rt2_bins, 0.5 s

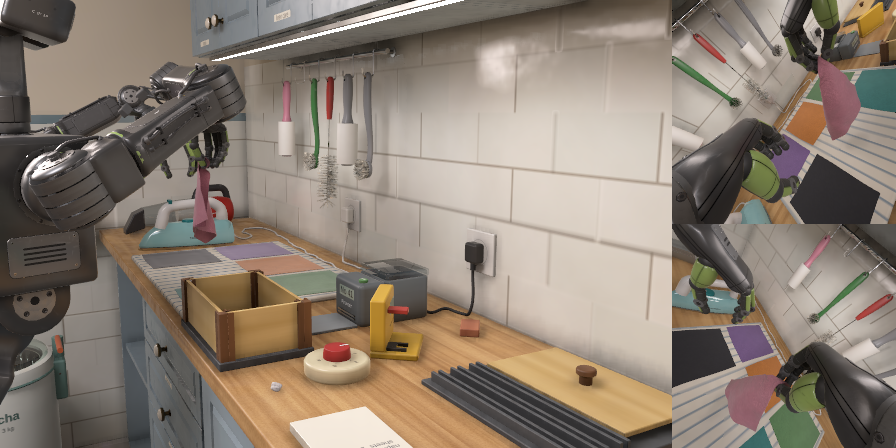R 492 183 286, 9 3 -100, 94 32 9, 0, tips 18 44 122, 21 58 125, 4 58 124, -12 54 122, -28 55 110. L 521 364 251, 7 -5 -100, -71 70 -9, 40, tips 15 -19 124, 21 -74 125, 4 -75 125, -12 -75 122, -27 -76 109. Base. Camera -303 -1184 406, 65 74 -17, 75 -66 -1

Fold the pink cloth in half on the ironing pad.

0 130 121 127 126 127 111 255 128 128 128 128 128 128 128 128 128 128 128 128 128 128 128 125 121 125 115 131 143 148 128 128 128 128 128 128 128 128 128 128 127 128 128 128 128 128 128 128
